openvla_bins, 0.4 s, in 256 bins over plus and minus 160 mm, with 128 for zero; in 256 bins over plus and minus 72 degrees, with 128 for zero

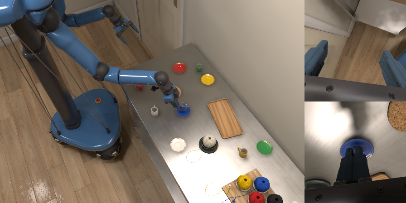R 130 17 1665, 38 58 72, 21 -81 55, 4. L -134 -412 1943, 55 55 63, -70 72 -2, 94. Base. Camera 1441, -6 -57 -82

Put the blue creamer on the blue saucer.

128 136 141 128 128 128 82 128 128 128 128 128 128 255 128 128 128
